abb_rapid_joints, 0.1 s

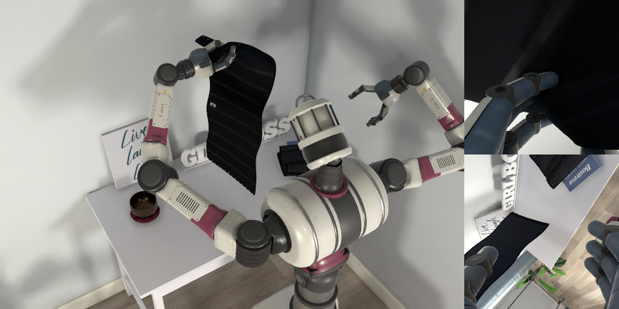R joints 133 105 84 116 114 89 -4, 378 -448 1233, 48 42 -76, -74 -26 -62, 98, tips 0 -59 146, 23 57 147, 0 57 147, -23 57 147. L joints 96 25 125 68 145 55 -23, 592 -20 1501, 1 -100 6, 42 6 90, 0, tips 0 6 143, 23 7 143, 0 -10 150, -23 12 141. Torso joints 280. Camera -673 724 2370, 64 -38 -67, -52 -85 -2
T_ROB_R: MoveAbsJ [133.3,104.9,84.0,116.4,114.0,89.4,-4.4], vmax, fine, tool0;
T_ROB_R: g_MoveTo 98.2;
T_ROB_R: Set_thumb [0.0,-59.0,145.5];
T_ROB_R: Set_index [23.0,57.0,146.7];
T_ROB_R: Set_middle [0.0,56.9,146.9];
T_ROB_R: Set_ring [-23.0,56.8,147.1];
T_ROB_L: MoveAbsJ [95.6,24.9,124.5,68.3,144.8,54.6,-22.8], vmax, fine, tool0;
T_ROB_L: g_MoveTo 0.0;
T_ROB_L: Set_thumb [0.0,6.4,143.3];
T_ROB_L: Set_index [23.0,7.4,142.8];
T_ROB_L: Set_middle [0.0,-9.6,149.8];
T_ROB_L: Set_ring [-23.0,11.8,140.5];
Set_torso [280.0];

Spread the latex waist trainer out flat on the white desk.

T_ROB_R: MoveAbsJ [133.3,105.0,84.1,116.4,114.0,89.4,-4.4], vmax, fine, tool0;
T_ROB_R: g_MoveTo 98.9;
T_ROB_R: Set_thumb [0.0,-59.4,145.4];
T_ROB_R: Set_index [23.0,57.4,146.7];
T_ROB_R: Set_middle [0.0,57.3,146.9];
T_ROB_R: Set_ring [-23.0,57.2,147.0];
T_ROB_L: MoveAbsJ [95.6,24.9,124.6,68.3,144.8,54.6,-22.9], vmax, fine, tool0;
T_ROB_L: Set_thumb [0.0,-12.5,131.7];
T_ROB_L: Set_index [23.0,12.0,140.4];
T_ROB_L: Set_middle [0.0,12.4,139.8];
T_ROB_L: Set_ring [-23.0,12.0,140.4];
